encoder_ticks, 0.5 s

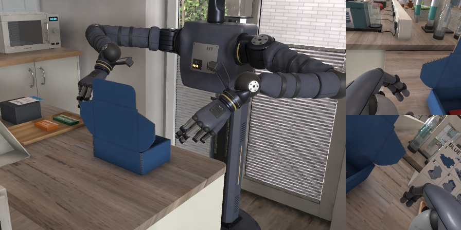R joints 96 55 -100 120 49 -62 69, 549 -178 984, 13 3 -99, 98 16 14, 70, tips 15 5 124, 24 89 125, 7 90 125, -10 40 66, -21 39 59. L joints 60 72 -61 108 74 -41 64, 579 265 1005, 14 -63 -77, -98 -22 0, 26, tips 15 -26 124, 23 -68 125, 6 -67 125, -10 -40 66, -22 -39 59. Torso joints 679. Base. Camera 1328 833 1379, -73 -60 -32, -64 77 2
3138,2674,909,3417,2604,1345,2833,70,15,5,124,24,89,125,7,90,125,-10,40,66,-21,39,59,2735,2863,1355,3279,2895,1576,2771,26,15,-26,124,23,-68,125,6,-67,125,-10,-40,66,-22,-39,59,679,0,0,2048

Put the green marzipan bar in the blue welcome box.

3160,2858,887,3368,2740,1418,2612,69,15,5,125,24,89,125,7,90,125,-10,40,65,-21,39,60,2739,2863,1357,3280,2898,1570,2770,26,15,-26,124,23,-68,125,6,-67,125,-10,-41,66,-21,-39,59,675,0,0,2048
